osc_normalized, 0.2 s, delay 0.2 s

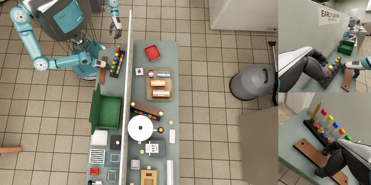R 426 -48 18, -1 0 -100, 77 63 0, 59, tips 15 10 125, 24 84 126, 6 84 125. L 383 143 229, 3 -64 -76, -100 -5 0, 26, tips 15 -26 124, 23 -68 125, 6 -68 125. Base. Camera 1047 -266 1504, -17 18 -97, 72 70 0

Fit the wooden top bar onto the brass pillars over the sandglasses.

[0.000, 0.000, -0.003, 0.000, 0.000, 0.000, -0.01, 0.000, 0.019, 0.000, 0.000, -0.019, 0.000, 0.000, -0.019, 0.000, 0.000, 0.000, 0.000, 0.000, 0.000, 0.000, 0.44, 0.000, 0.000, 0.000, 0.000, 0.000, 0.000, 0.000, 0.000, 0.000, 0.000, 0.000, 0.000]
